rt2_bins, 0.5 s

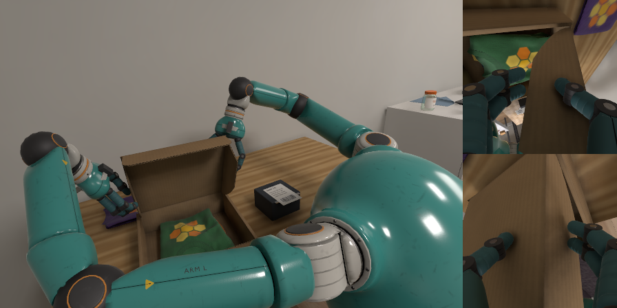R 461 31 1023, 7 46 -89, -84 -46 -30, 66, tips 0 -41 145, 12 41 147, -12 42 147. L 559 288 1016, 9 -58 -81, 81 -43 40, 35, tips 0 27 145, 12 -25 146, -12 -25 146. Base. Camera -27 561 1362, 59 -71 -39, -79 -61 -9

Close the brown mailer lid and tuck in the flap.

0 129 133 128 122 127 126 123 128 128 128 128 128 128 128 126 128 126 131 124 128 115 91 189 128 127 128 128 128 128 128 128 128 128 128 128
